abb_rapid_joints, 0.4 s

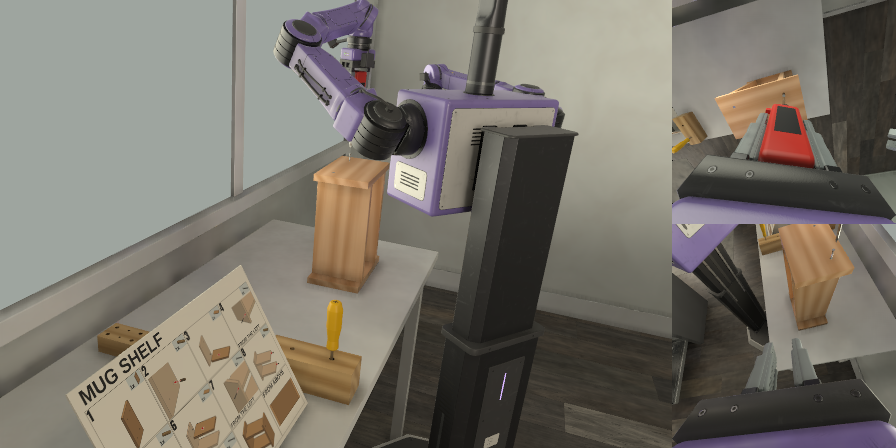R joints 97 46 90 66 83 139 -152, 522 -241 1167, -44 53 -72, 78 62 -2, 24. L joints 123 21 85 82 75 126 34, 484 48 1275, 0 0 -100, 28 -96 0, 46. Torso joints 842. Base. Camera -866 910 1458, 80 -49 -34, -50 -86 7
T_ROB_R: MoveAbsJ [96.5,46.2,89.6,65.6,82.6,138.6,-152.0], vmax, fine, tool0;
T_ROB_R: g_MoveTo 23.9;
T_ROB_L: MoveAbsJ [122.5,21.1,84.9,81.9,74.6,125.7,34.1], vmax, fine, tool0;
T_ROB_L: g_MoveTo 46.0;
Set_torso [842.4];
Set_base [0.0,0.0,0.0];

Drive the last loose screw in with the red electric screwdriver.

T_ROB_R: MoveAbsJ [96.7,46.1,89.4,65.5,82.5,138.8,-152.2], vmax, fine, tool0;
T_ROB_L: MoveAbsJ [121.6,21.4,84.9,82.5,74.6,125.2,34.7], vmax, fine, tool0;
T_ROB_L: g_MoveTo 36.0;
Set_base [0.1,0.0,0.0];
